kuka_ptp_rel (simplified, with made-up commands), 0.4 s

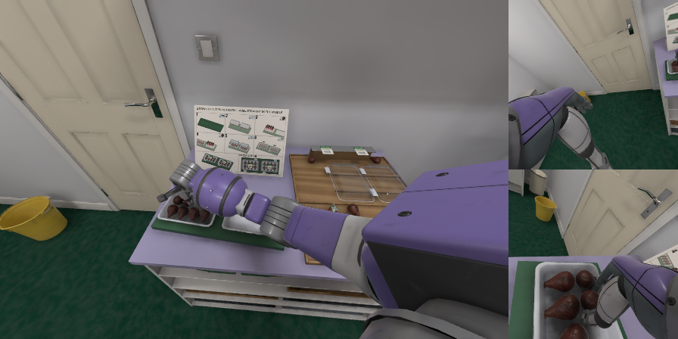R joints 62 9 -38 68 13 -67 29, 622 -72 821, -5 -3 -100, 100 7 -5, 21, tips 15 21 124, 15 70 126, 7 45 63, -10 43 56. L joints 24 68 50 114 78 -109 7, 349 471 1180, 0 0 -100, -100 0 0, 96, tips 15 12 123, 21 -106 124, 4 -106 125, -13 -107 122. Torso joints 466. Base. Head -34 42. Camera 138 -47 1360, 61 -42 -67, -56 -83 0

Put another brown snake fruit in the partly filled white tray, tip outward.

R: PTP_REL {A1 -0.04, A2 0.03, A3 0.00, A4 0.10, A5 -0.01, A6 -0.04, A7 0.02}
R: GRIP(26.2)
R: SET_thumb({thumb_x -0.1, thumb_y -3.5, thumb_z 0.1})
R: SET_index({index_x -0.1, index_y 4.3, index_z 0.0})
R: SET_middle({middle_x 0.0, middle_y -0.5, middle_z 1.5})
R: SET_ring({ring_x 0.0, ring_y -0.5, ring_z 1.0})
L: PTP_REL {A1 0.00, A2 -0.03, A3 0.06, A4 0.04, A5 0.00, A6 -0.06, A7 0.00}
